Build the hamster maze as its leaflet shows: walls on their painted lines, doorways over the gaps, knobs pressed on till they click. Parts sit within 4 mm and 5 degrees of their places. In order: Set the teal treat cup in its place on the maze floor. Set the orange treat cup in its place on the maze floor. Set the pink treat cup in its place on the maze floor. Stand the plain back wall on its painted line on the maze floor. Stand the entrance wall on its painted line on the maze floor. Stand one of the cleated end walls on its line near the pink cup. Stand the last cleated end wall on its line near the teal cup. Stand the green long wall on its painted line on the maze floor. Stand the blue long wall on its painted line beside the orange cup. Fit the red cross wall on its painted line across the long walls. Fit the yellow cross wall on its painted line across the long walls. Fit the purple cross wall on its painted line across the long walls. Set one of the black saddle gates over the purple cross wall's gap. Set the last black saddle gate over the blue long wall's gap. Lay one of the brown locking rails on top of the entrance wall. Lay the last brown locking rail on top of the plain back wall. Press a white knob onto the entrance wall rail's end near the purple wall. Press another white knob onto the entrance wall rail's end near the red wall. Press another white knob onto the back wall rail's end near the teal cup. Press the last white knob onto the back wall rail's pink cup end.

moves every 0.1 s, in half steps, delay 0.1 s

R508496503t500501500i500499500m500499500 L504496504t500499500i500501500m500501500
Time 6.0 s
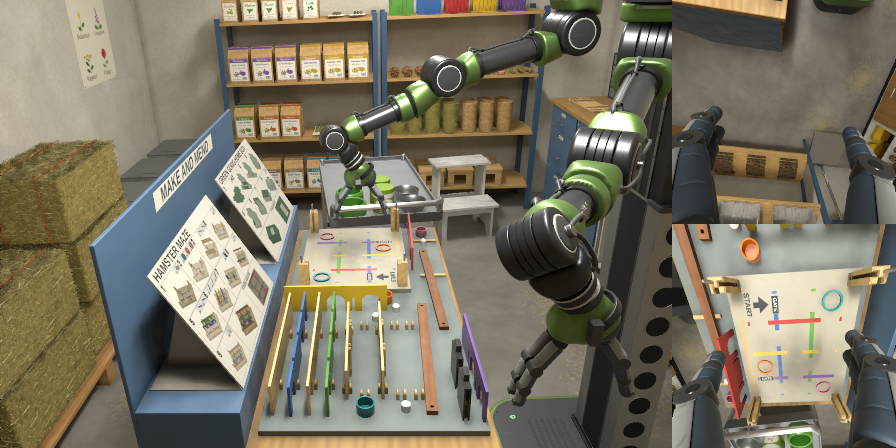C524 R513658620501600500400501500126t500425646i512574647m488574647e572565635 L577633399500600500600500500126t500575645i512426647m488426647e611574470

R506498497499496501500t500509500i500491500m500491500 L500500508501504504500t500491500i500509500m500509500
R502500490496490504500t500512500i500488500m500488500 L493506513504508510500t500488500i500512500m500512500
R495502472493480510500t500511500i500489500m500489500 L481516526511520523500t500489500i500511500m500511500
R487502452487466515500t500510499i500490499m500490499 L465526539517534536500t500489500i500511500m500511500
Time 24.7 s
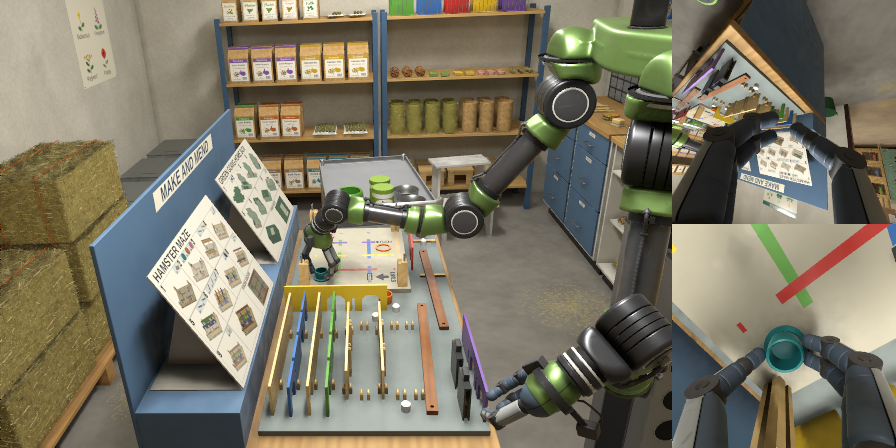C524 R481701612502600502585500447043t500469645i512530646m488530646e581650590 L555650410453573550433508426013t500515646i512486646m488485647e625665451

hold
R501496501
R501484501
R503468500
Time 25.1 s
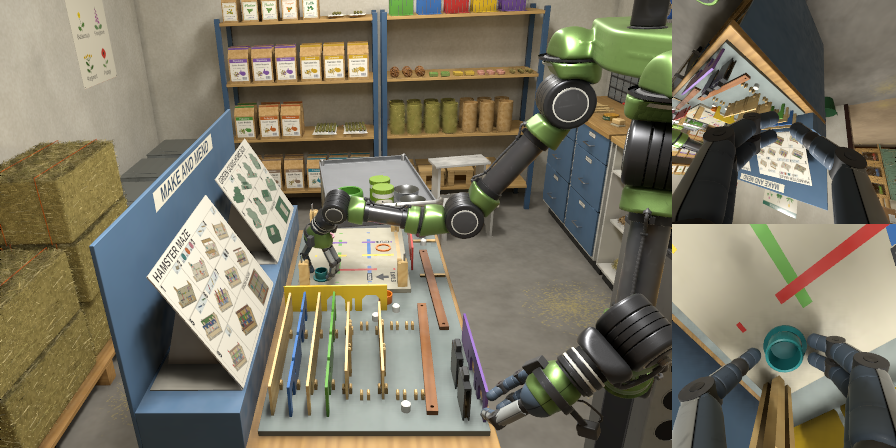C524 R481701612502600502585500447051t500466645i512534646m488534646e581650590 L555650410453573550433508426013t500515646i512486646m488485647e625665451

R510450496500498500500
R520442489499496499500
R546454473499492499500
R571472455497488500500
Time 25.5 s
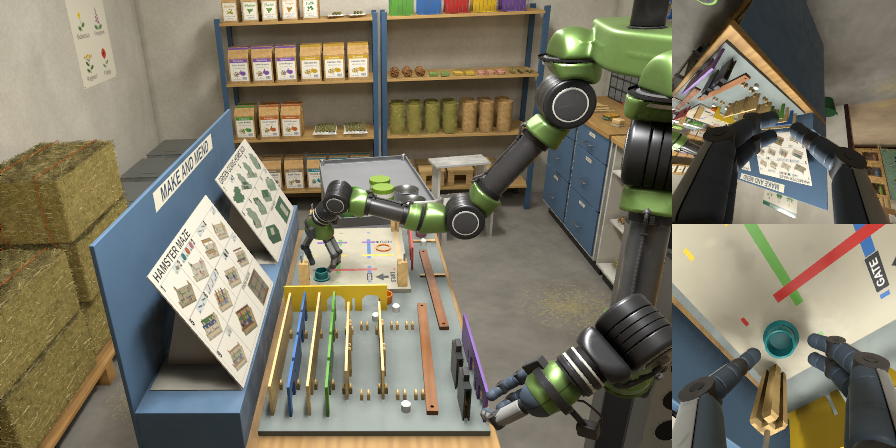C524 R484692611502600502586499449051t500465645i512534646m488534646e583651589 L555650410453573550433508426013t500515646i512486646m488485647e625665451

R599490436497484500500
R620496423497482500500
R633498416497480497500
R636500413497478497500
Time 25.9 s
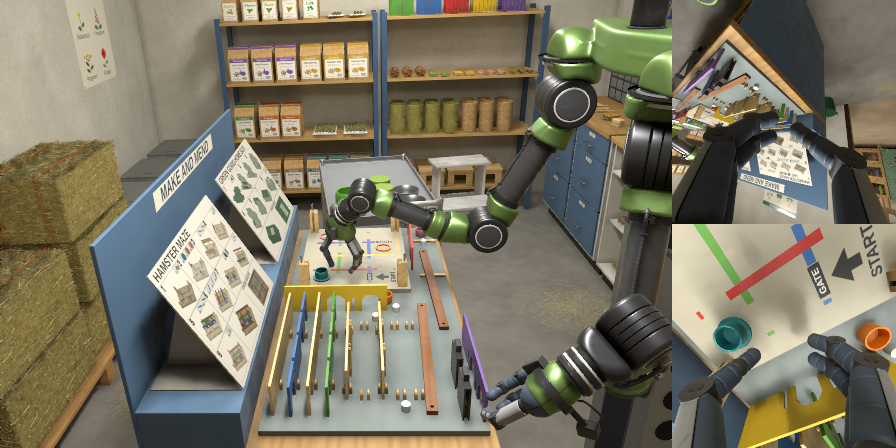C524 R500691600501600501590499457051t500465645i512534646m488534646e596659586 L555650410453573550433508426013t500515646i512486646m488485647e625665451

R625506420497478497500
R611512431497482497500
R582518450497486497500
R553522466
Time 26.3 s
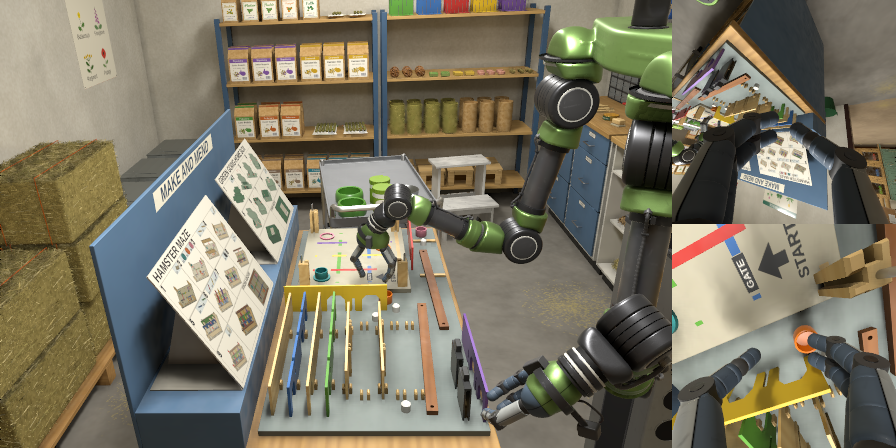C524 R524692585502600500595498469051t500465645i512534646m488534646e620666582 L555650410453573550433508426013t500515646i512486646m488485647e625665451

R529518484499496499500
R514512492499498499500
hold
hold
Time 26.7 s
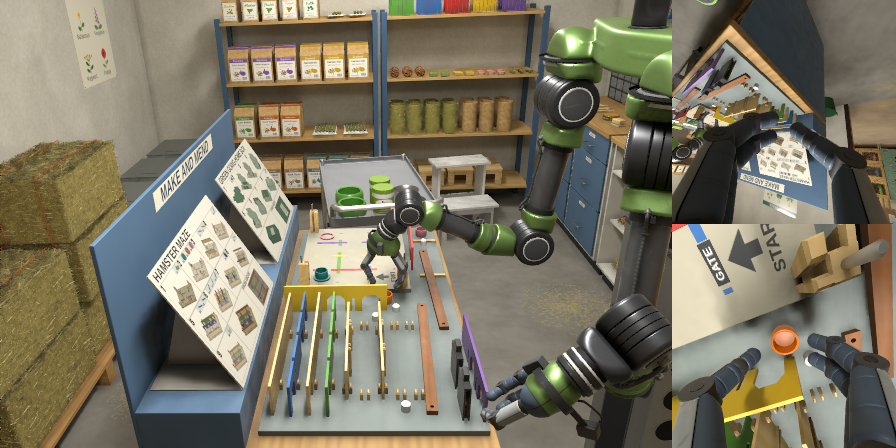C524 R527695583503600500596497471051t500465645i512534646m488534646e624667582 L555650410453573550433508426013t500515646i512486646m488485647e625665451

hold
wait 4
R501508499
R501520499499500501500
R501536499
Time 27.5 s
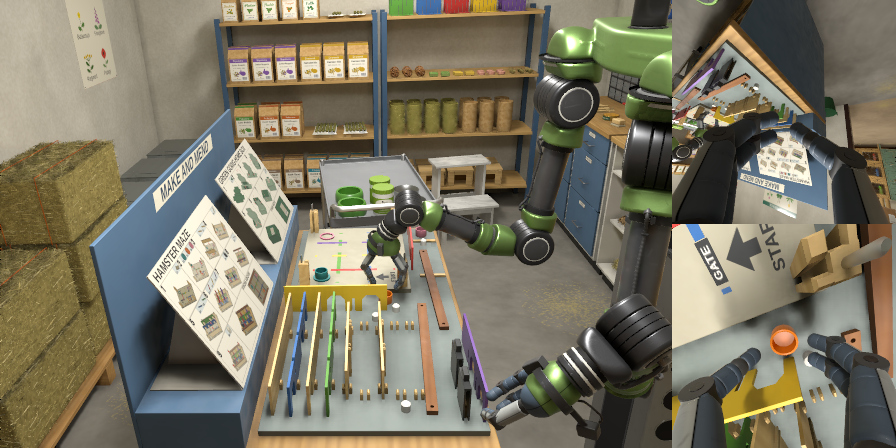C524 R527695583503600499596497471051t500465645i512534646m488534646e624667582 L555650410453573550433508426013t500515646i512486646m488485647e625665451

R501546499
R500544500
R501532501
R501518501
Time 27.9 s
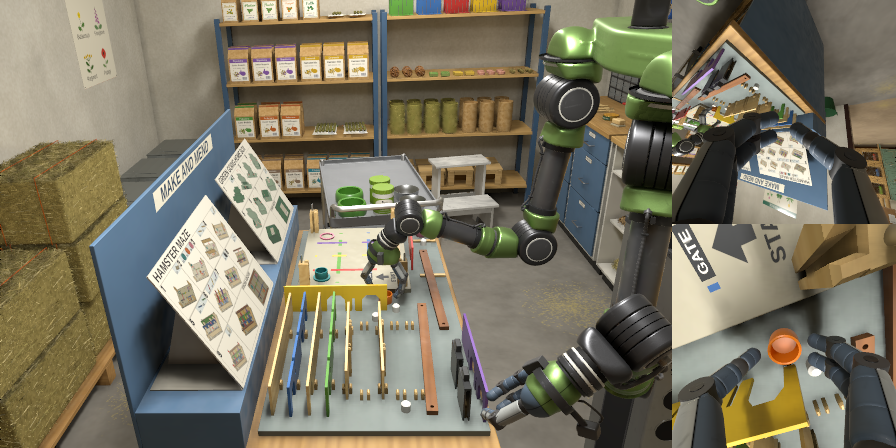C524 R527703582503600499596497471051t500465645i512534646m488534646e626667582 L555650410453573550433508426013t500515646i512486646m488485647e625665451

hold
hold
hold
Rt500504500i500496500m500496500
Rt500511500i500488500m500488500
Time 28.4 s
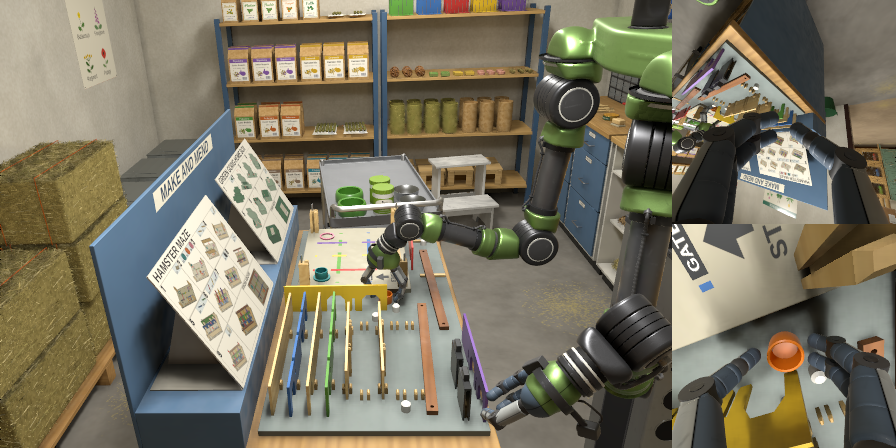C524 R527705582503600499596497471051t500466645i512534646m488534646e626667582 L555650410453573550433508426013t500515646i512486646m488485647e625665451

R501500501t500511500
Rt500501500i500499500m500499500
Rt500504499i500497499m500497499
Rt500508498i500495499m500494499
Rt500512497i500491498m500491498
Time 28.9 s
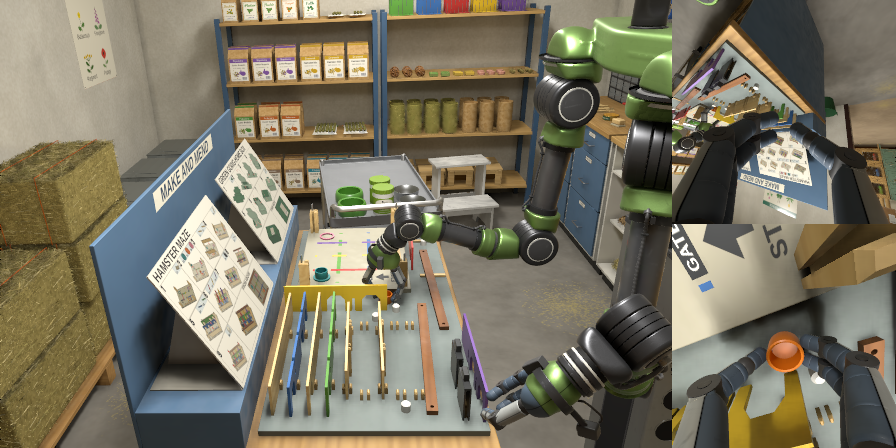C524 R527705582503600499596497471034t500474645i512525646m488525646e626667582 L555650410453573550433508426013t500515646i512486646m488485647e625665451

hold
R503500500i500492498m500492498
hold
hold
Rm500492498
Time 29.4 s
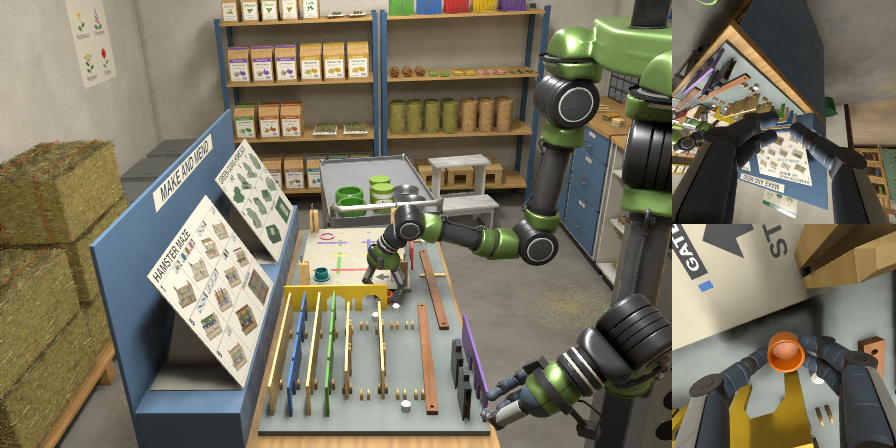C524 R527705582503600499596497471030t500476644i512524646m488524646e626667582 L555650410453573550433508426013t500515646i512486646m488485647e625665451

hold
R503502503
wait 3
R501488501
R501470501
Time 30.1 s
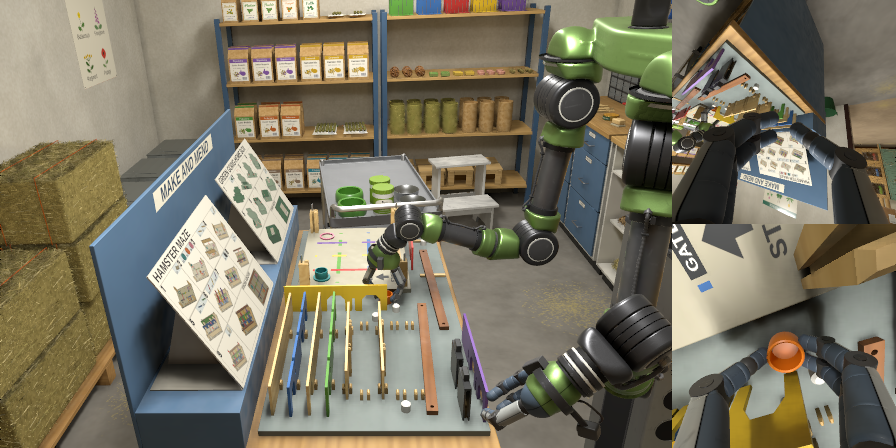C524 R527705582503600499596497471030t500476644i512523646m488524646e627667582 L555650410453573550433508426013t500515646i512486646m488485647e625665451

R501438501
R501410501
R501392504
R501384513500504500500
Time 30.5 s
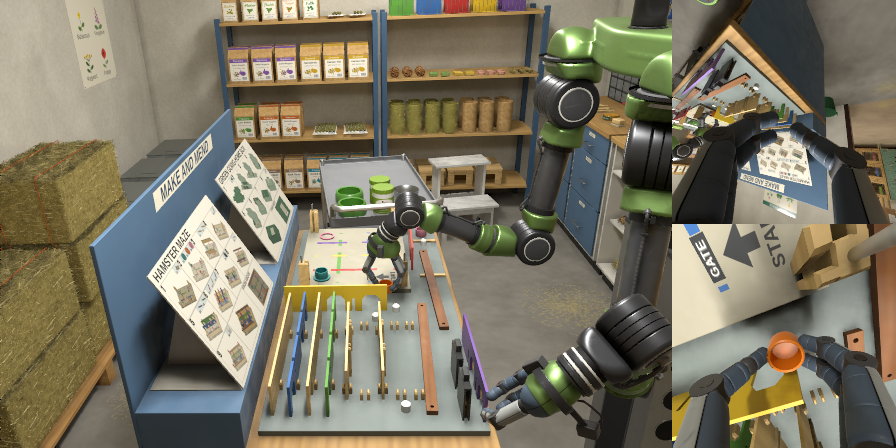C524 R527694582503600499596497471030t500476644i512524646m488524646e624667582 L555650410453573550433508426013t500515646i512486646m488485647e625665451

R503390535500514500500
R507400562500524500500
R510428598500538500500
R510456628500548500500
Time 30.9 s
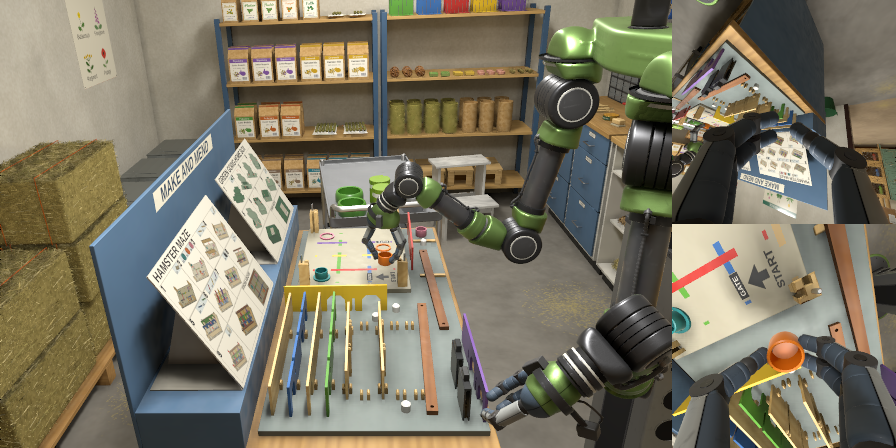C524 R527675589502600499592498462030t500476644i512524646m488524646e616666582 L555650410453573550433508426013t500515646i512486646m488485647e625665451

R513484648501556499500
R512504656501560499500
R512530659501562499500
R512554659501562499500
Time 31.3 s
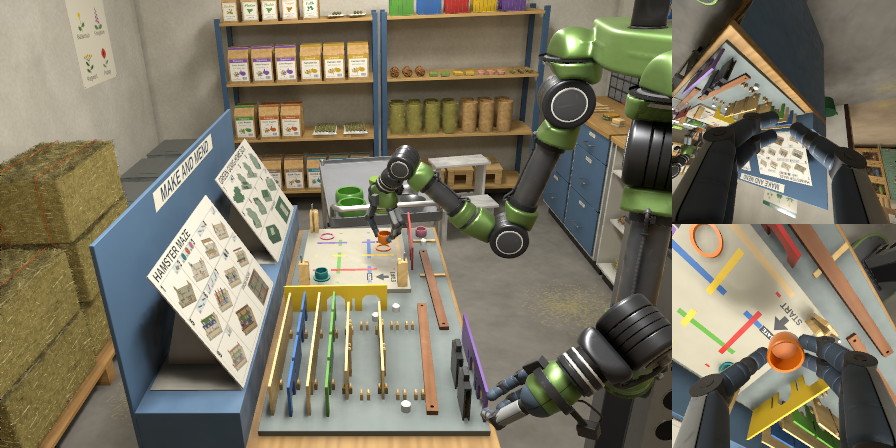C524 R529672615502600498574497433030t500476644i512524646m488524646e611664587 L555650410453573550433508426013t500515646i512486646m488485647e625665451

R512574659501562499500
R512586656503560500500
R511590646503556500500
R512586626501550501500
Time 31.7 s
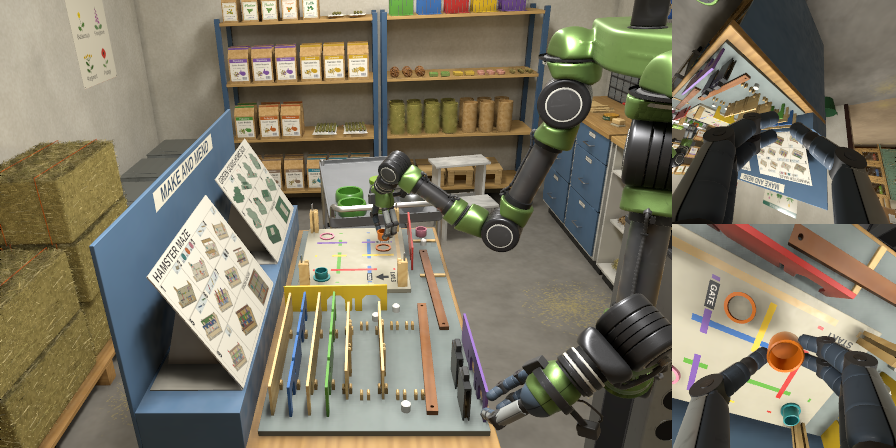C524 R530687646502600497541496409030t500476644i512524646m488524646e608663596 L555650410453573550433508426013t500515646i512486646m488485647e625665451

R509568594501536501500
R507546560503524500500
R503526530503512500500
R502512514
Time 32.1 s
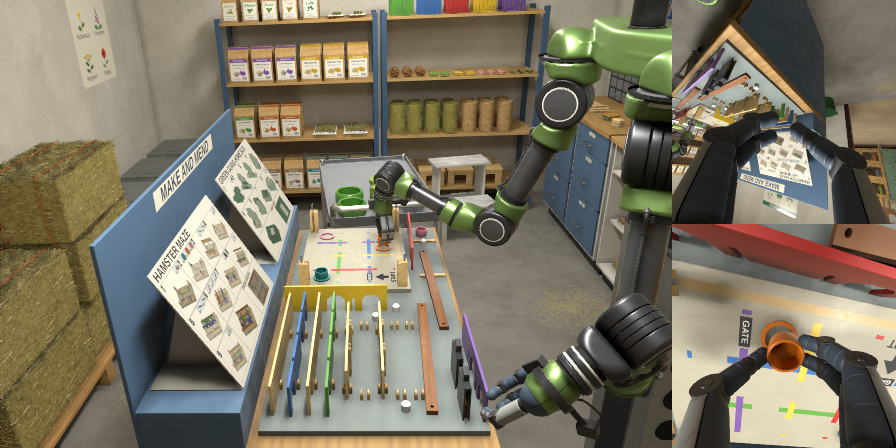C524 R531696658501600496524496403030t500476644i512524646m488524646e607661600 L555650410453573550433508426013t500515646i512486646m488485647e625665451

R503504506501502501500
hold
hold
hold
hold
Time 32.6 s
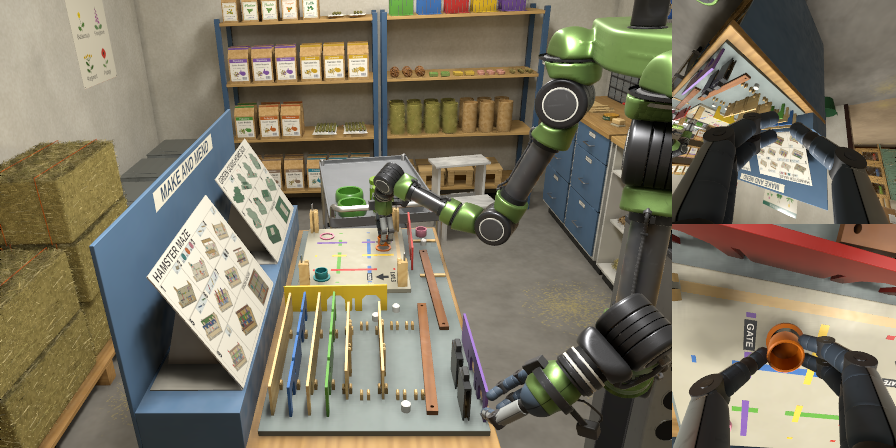C524 R531697660501600497523497403030t500476644i512524646m488524646e607661600 L555650410453573550433508426013t500515646i512486646m488485647e625665451

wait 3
R501508499504500499500
R500516497506500497500
R500522497
R500520500503500500500
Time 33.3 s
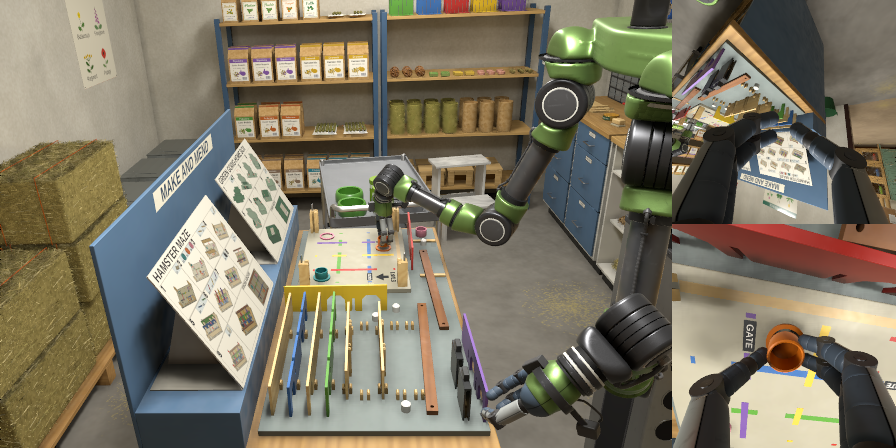C524 R531699659502600499523499403030t500476644i512524646m488524646e607662599 L555650410453573550433508426013t500515646i512486646m488485647e625665451

hold
hold
hold
hold
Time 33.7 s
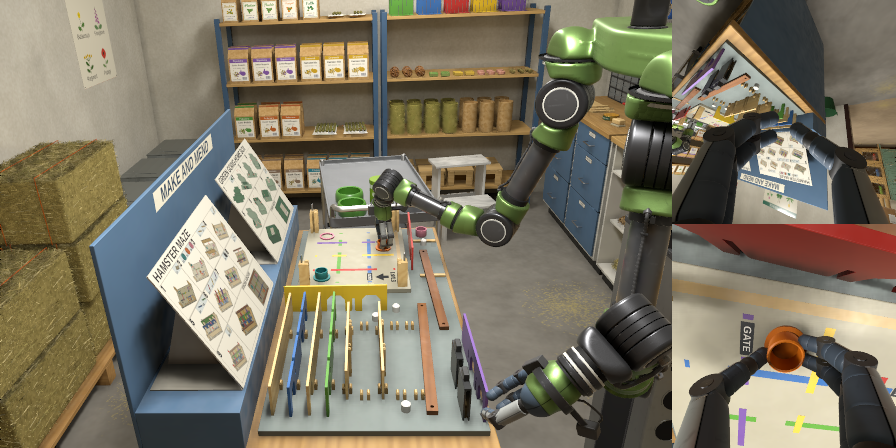C524 R531701659501600500523500403030t500476644i512524646m488524646e607662599 L555650410453573550433508426013t500515646i512486646m488485647e625665451

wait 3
Rt500504499i500496499m500496499
Rt500501500i500499500m500499500
Rt500498500i500502500m500502500
Rt500497500i500503500m500503500
Rt500496500i500504500m500504500
